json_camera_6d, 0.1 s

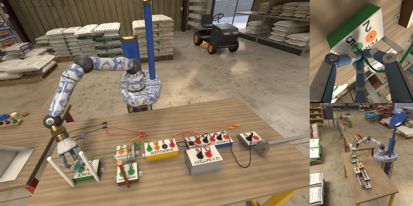R -383 312 694, 43 89 11, 47 -12 -87, 7, tips 0 -8 143, 12 4 145, -12 4 145. Base. Camera 714, -6 -80 -60
{"arm": {"position": [-0.383, 0.312, 0.694], "rotation": [0.768, -0.429, 0.476, 0.471, -0.125, -0.873], "gripper": 0.007, "thumb": [0.000, -0.008, 0.143], "index": [0.012, 0.004, 0.145], "middle": [-0.012, 0.004, 0.145]}, "base": [0.000, 0.000, 0.000]}

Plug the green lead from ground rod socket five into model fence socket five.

{"arm": {"position": [-0.387, 0.303, 0.692], "rotation": [0.760, -0.433, 0.485, 0.482, -0.125, -0.867], "gripper": 0.000, "thumb": [0.000, -0.008, 0.143], "index": [0.003, 0.002, 0.141], "middle": [-0.002, 0.001, 0.141]}, "base": [0.000, 0.000, 0.000]}
